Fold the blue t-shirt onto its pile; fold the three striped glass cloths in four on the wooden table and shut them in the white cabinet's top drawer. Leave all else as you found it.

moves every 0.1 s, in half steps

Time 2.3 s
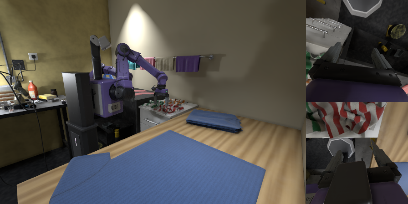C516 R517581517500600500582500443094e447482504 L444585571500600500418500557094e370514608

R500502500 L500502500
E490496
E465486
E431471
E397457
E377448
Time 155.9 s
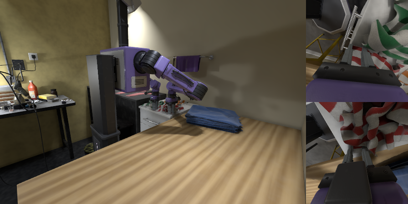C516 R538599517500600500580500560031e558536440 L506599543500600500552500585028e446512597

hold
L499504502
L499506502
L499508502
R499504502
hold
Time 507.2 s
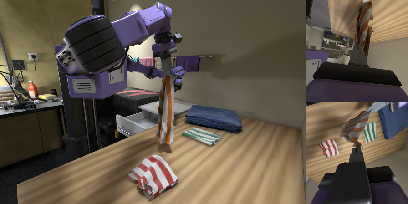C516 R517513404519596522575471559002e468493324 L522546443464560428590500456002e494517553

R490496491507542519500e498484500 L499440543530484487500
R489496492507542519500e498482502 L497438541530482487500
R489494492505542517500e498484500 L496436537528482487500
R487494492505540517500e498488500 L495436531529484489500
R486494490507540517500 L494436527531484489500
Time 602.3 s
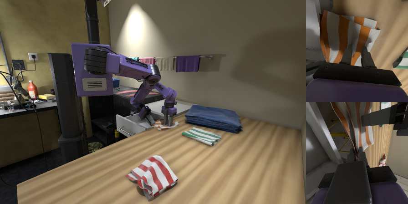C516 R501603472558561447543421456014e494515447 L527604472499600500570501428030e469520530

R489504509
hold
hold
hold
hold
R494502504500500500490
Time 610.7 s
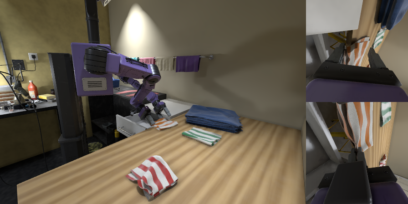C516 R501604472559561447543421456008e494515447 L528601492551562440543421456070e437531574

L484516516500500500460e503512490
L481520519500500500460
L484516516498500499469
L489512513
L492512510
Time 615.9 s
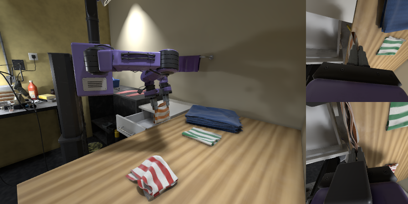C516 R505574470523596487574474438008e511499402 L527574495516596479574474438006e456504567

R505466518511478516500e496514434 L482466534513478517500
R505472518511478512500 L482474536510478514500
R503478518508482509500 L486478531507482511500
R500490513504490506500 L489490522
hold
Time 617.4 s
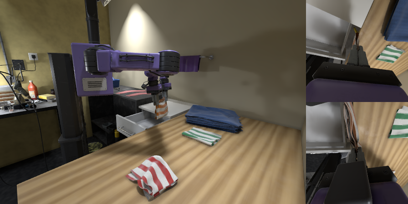C516 R506568473515599497584486447007e511500396 L524568501509599488584486447006e456497567

hold
hold
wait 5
R496500507499494502500 L489500509500492500500
R498500512499486502500 L481502519499486502500
R498500520501476503500 L468502534501476503500
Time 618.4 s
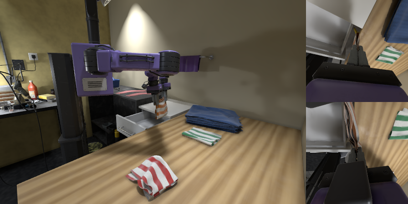C516 R506568474514599498586486451007e511500397 L523568503509599489586486451006e455496568

R498500527501468503500e499524485 L461502542501468504500e492494510
R498502533501462503500 L455502548501462504500
R499502535501462504500 L454500550501462504500
R498502537501462504500 L454502550501462504500
R498500539501462504500 L454502550503462505500
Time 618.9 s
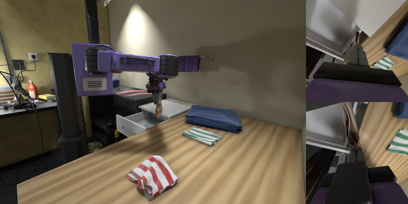C516 R507568480511599502596489476007e511503400 L514568512509599491596489476006e447494575

R497500541501460503500e498524499 L455502548503460505500
R497500541503460503500e497526501 L455502548503460505500e484490511
R496500543501460503500e497530501 L455502548501460504500
R498500546501462503500e498522508 L453504548501462504500
R497502549501462503500e497520516 L453502548501462504500
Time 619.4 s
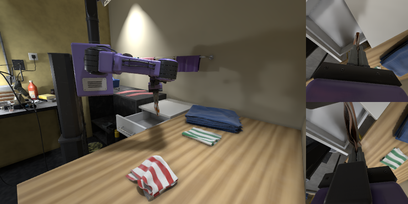C516 R507568489508600505600492504007e511507405 L505568522508600495600492505006e438492581

R498502552501462503500e497518516 L451502547501462504500
R495504555501460503500e495524522 L448506548499460502500
R493506561499460502500 L447508548499460502500
R493510567500460500500 L443512551499460502500
R493514572500462500500 L443514551499462502500
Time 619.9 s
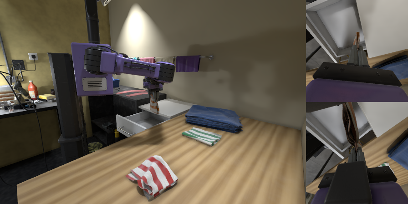C516 R506569501504600507594494533007e509510416 L495569532508600497594493533006e426491587

R493518573500462500500e486526544 L443518551499462502500
R493520572500462500500e483530547 L448520548499462502500
R493522567500460500500e481532540 L452522545499460502500
R494524563500460500500 L455526540499460502500
R495526555502460501500 L462528534499460502500
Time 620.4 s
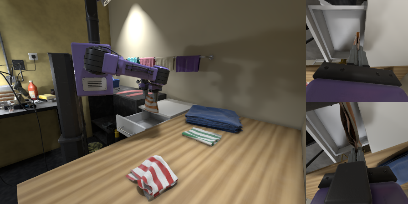C516 R505573514502600507583495556007e504515429 L486573540508600498583494556006e413494591

R495534547503464499500 L470534528502464501500
R498550537503472499500 L477550524502472501500
R498570531501484496500e482542509 L484568522503484499500e529518495
R499584523501492496500e482548505 L489584520501492498500e538524493
R498590518503496497500e483550501 L493590516501496498500e547526492
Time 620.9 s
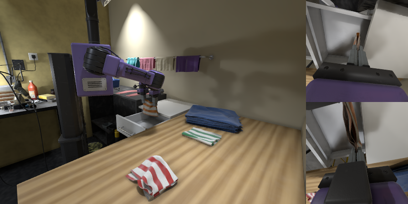C516 R505584522501600508571494570007e499521437 L481584545508600501571494571006e411497592

R498592512503496497500e485544493 L494592511501496496500e554524490
R496592505e487542487 L494592504503498497500e559526488
R495592496504498495500e492542480 L492590498504498495500
R490592491506500494500e495542471 L489588490506500494500
R480588483509500492500e500542460 L480586483507500492500
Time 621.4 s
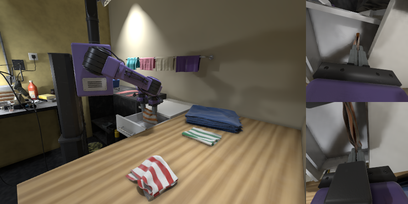C516 R504605522503599510569490572007e494530438 L480605545510599504569490572006e417504590

R473582474509500492500e505540451 L473582474507500492500
R465574465509500492500e510538444 L462576467507500492500
R461570460507500492500e509534440 L458568461507500492500
R454564455506500494500e508532437 L454562455507500492500
R450560452506500494500e508530437 L450558452504500493500
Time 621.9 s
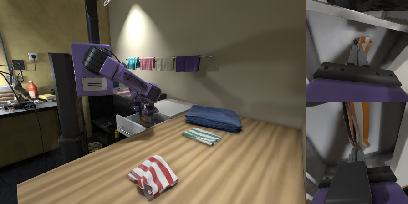C516 R497620514508598516569483571007e494538430 L473620537515598509568483571006e423512588

R447556449e505528439 L447556449504500495500
R447552449e504524442 L447550449
R454542455e503518451 L452540455
R463532465e505514459 L461530464
R477518480 L475518479
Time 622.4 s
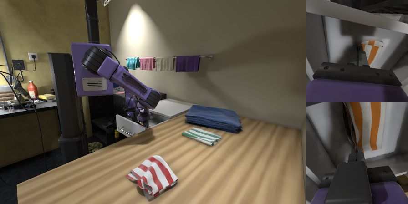C516 R488629505510598518568481570007e493543421 L463629528517598510568481571006e427521584

R488510492
L496504501
hold
R497502501
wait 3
R500502500
hold
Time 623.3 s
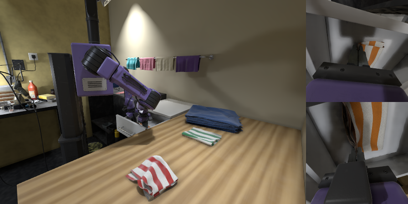C516 R487629504510598517568481570007e493543421 L463629527517598510568481571006e428522583

hold
hold
hold
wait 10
R497502501500500500511 L497502501500500500515
L497502501500500500512
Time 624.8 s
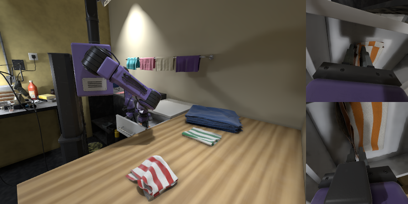C516 R487629504509598517568481570018e494543420 L463629527517598510568481571021e428522583

hold
hold
R494502498497500501500 L496504501497500501500
R488504492494500504500 L489506494494500504500
R480502483488500511500 L480504485488500511500
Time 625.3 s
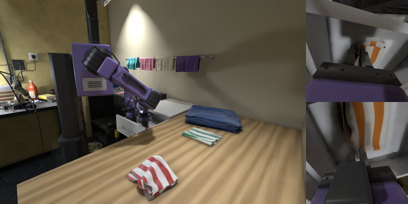C516 R486629503508598516569483571018e494543420 L462629526515598509568483571018e428522583

R471494474482500517500 L471494474482500517500
R469478473479500518500 L469478471479500518500
R478454482485500514500e521480482 L478456482485500514500
R491436495491500508500e524474478 L489438494491502508500
R499424502494502504500e526470477 L501426504497504503500
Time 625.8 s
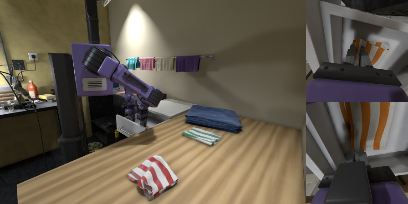C516 R482622499498600506570497572018e496540420 L458621522506600498570497572018e426517586

R503422503497506503500e528464478 L506424508497506501500
R503422503497508501500e530462478 L510424509499508502500
R506424502497508501500e529462476 L511426510499508502500
R508424501497508501500e529462476 L516426509499508502500
R509430499497508501500e526464473 L516430509499508502500
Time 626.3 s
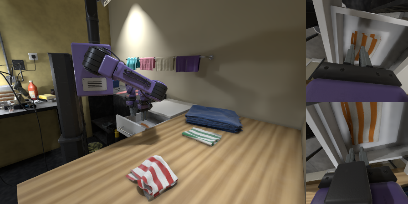C516 R484605499497600505574499568018e501533419 L461605523505600497573499568018e420508589

R509442499497508501500 L516442507499508502500
R504458499 L511460506
R502478501 L506480506
L501494504
hold
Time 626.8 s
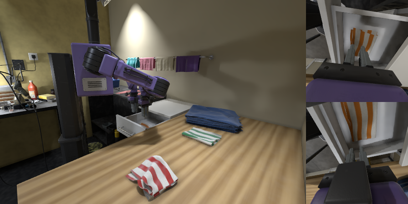C516 R485598499497600504576500566018e503528419 L463598524504600496575500566018e418503590

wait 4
L497504503
hold
hold
hold
R501494496500508500532 L501500503501504498540
R508486490500516500500 L504496501501506498540
R514476482498530499500 L510490501503510497534
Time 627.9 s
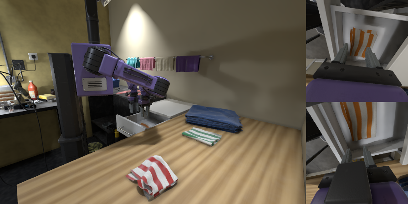C516 R485597498497600504577500564037e504527418 L463598524504600496576499565053e419503590

R518468476498538499500e517478453 L513484498504512495500
R522464471496546499500e517478449 L516482497504516493500
R524462470496546499500 L516482497504516493500
R526466471496548499500 L518484497506516494500
R526468471496546499500 L517486499506516494500e545494485
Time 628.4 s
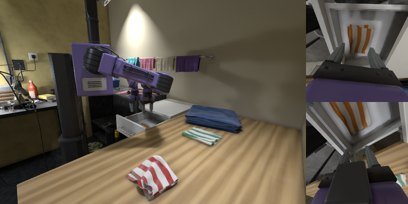C516 R490590493499600503592500539050e507522412 L467594522507600499582495557072e421501589

R528474471496548499500 L518488497506516494500
R529478469496546499500e510476449 L518490497504514493500
R531482470496546499500e507484446 L518490497504514493500
R531488468496546499500 L520492498505516491500
R533494469498548499500 L520494498505518491500
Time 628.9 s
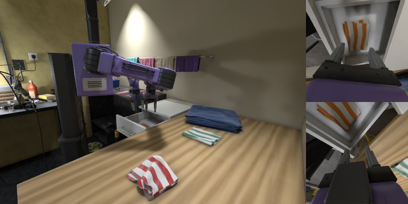C516 R497584485500600501600500502050e509516406 L472591521513599502588488546072e424501588

R533498469497548501500 L520496496503518490500
R535500469497548501500e501490446 L520496498503518490500
R536502468497546501500e498496447 L520496496502520488500
R540502469500546500500e497498444 L521496499502520488500
R540502469500546500500e497496446 L522498497502520488500
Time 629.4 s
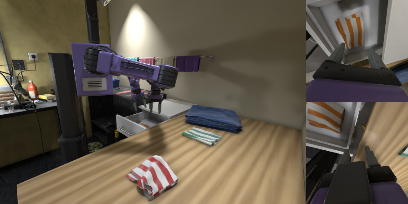C516 R505584478500600500595500468050e510514399 L477589520520598502592480533072e426500588

R542502469501548498500e496494448 L522498497502520488500
R544502468500548500500e494496448 L524498497502520488500
R546502469500546500500e493496449 L524498497500520487500
R546502469500546500500e493496451 L524498497500520487500
R546502469500546500500e493496458 L522498497502520488500
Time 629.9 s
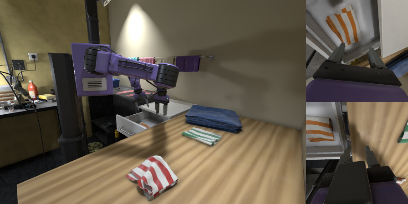C516 R514584472500600500580500440050e509512391 L482589519528596500594473521072e426500588

R546504469500548500500e492498460 L522500497502522488500
R548502469500548500500 L524500497502522488500
R548502469500548500500 L524500497500520487500
R549502467498546499500 L524500497502520488500
R549502467498546499500 L525500495502520488500
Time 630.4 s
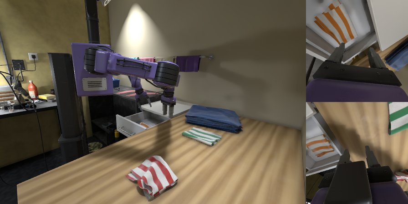C516 R526585464500600500552500414050e508510386 L488588517536593496593464505072e427501587

R547502467500546500500e490502465 L525500495502520488500
R547504465500548500500e490506467 L525500495500520487500
R548506463500548500500 L525502495498522487500
R550504462501546498500 L525502495497524484500
R550506462501546498500 L523504495495526484500
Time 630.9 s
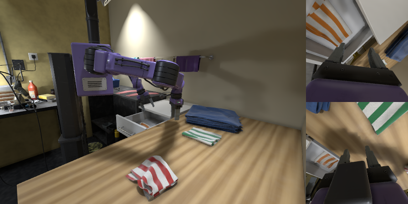C516 R537586456500600500519500402050e507510382 L494588515543589489589456490072e427501587

R552506462500546500500 L521502494493526483500
R553508460500548500500 L521504494493526483500
R555510459500548500500e494508485 L523504495493526483500e515510492
R556512457500548500500e494512487 L523504493495526484500e520510492
R554512457500546500500e495512490 L525502494495526484500
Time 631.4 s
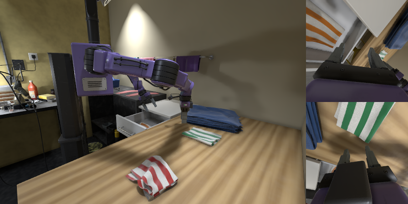C516 R549587447500600500485500401050e506509379 L499588514551583477580445476072e425503588

R552512458500546500500e497510495 L526502492495526484500
R550514462499546497500e498510499 L526504492493526483500
R548514463499546497500 L527504490493526483500
R545516466501546498500 L528506490493526483500
R542518469500544500500 L531506489493528483500
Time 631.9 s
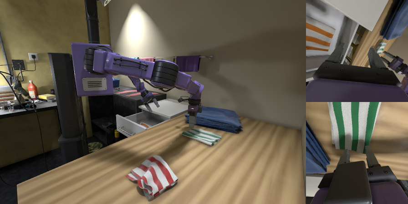C516 R560590439500600500452500412050e506510379 L506589511554575463567435464072e426504588

R537520472500542500500 L532508487493528483500
R533526475500534500500 L537510485489532482500
R528530478500526500500 L539512483485534480500
R520530483500518500500 L535514484487532483500
R512524489501512498500 L527510488489526488500
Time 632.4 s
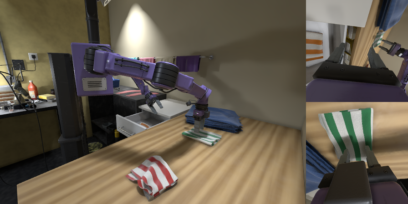C516 R567595434500600500433500425050e507512382 L513590508553566447550425457072e433504584

R504514493 L515508492494516492500
hold
hold
R496498501498500499500
hold
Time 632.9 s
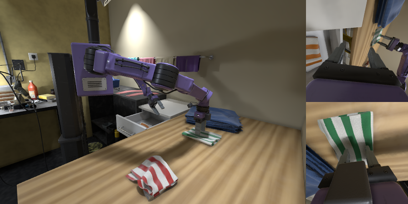C516 R569598432500600501431501428050e507512382 L516591506551561440542421455072e437503583

hold
hold
hold
R495498503
L496500501
R495498503
